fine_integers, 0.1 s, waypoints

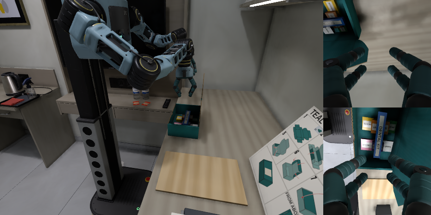R 408 17 1049, 7 -7 -100, 99 9 6, 35, tips 18 -26 131, 19 26 131, -19 26 131, -19 -26 131. L 425 237 1091, 37 -6 -93, 14 99 -1, 40, tips 19 28 131, 19 -28 131, -19 -28 131, -19 28 131. Base. Camera 469 -790 1389, -20 87 -46, 98 21 -2
40769,1739,104876,20520,22464,-162,3543,1839,-2562,13114,1857,2600,13097,-1857,2552,13083,-1857,-2572,13089,42458,23695,109071,1899,27516,-492,3972,1873,2786,13092,1857,-2806,13075,-1857,-2776,13106,-1857,2795,13122,0,0,0

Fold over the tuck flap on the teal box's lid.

40976,1114,104820,20617,22458,-104,3531,1838,-2607,13117,1857,2568,13091,-1857,2517,13076,-1857,-2580,13083,42641,23053,109152,1912,27530,-438,3956,1873,2759,12981,1857,-2755,13063,-1857,-2768,13112,-1857,2770,13129,-50,842,-218
